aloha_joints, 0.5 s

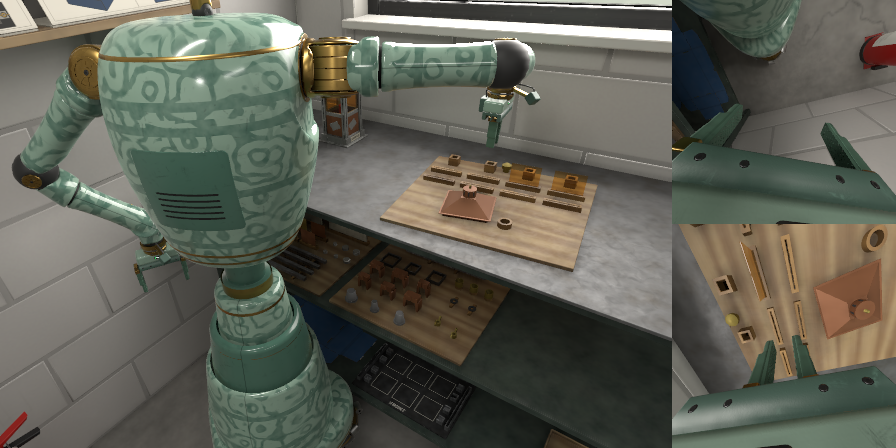R joints 81 87 -88 82 121 -93 -44, 369 -601 1005, 0 3 -100, -92 40 1, 24. L joints -10 52 -55 97 33 -55 104, 131 324 646, 1 1 -100, -56 83 0, 110. Torso joints 402. Base. Camera -817 -393 1497, 82 16 -54, 16 -99 -6
[-0.169, 0.904, -0.956, 1.687, 0.579, -0.953, 1.809, 1.00, 1.407, 1.523, -1.542, 1.433, 2.103, -1.625, -0.772, 0.22, 0.402, 0.000, 0.000, 0.000]

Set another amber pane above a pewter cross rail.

[-0.170, 0.904, -0.956, 1.688, 0.579, -0.954, 1.809, 1.00, 1.364, 1.432, -1.575, 1.001, 2.150, -1.566, -1.159, 0.22, 0.401, 0.000, 0.000, 0.000]
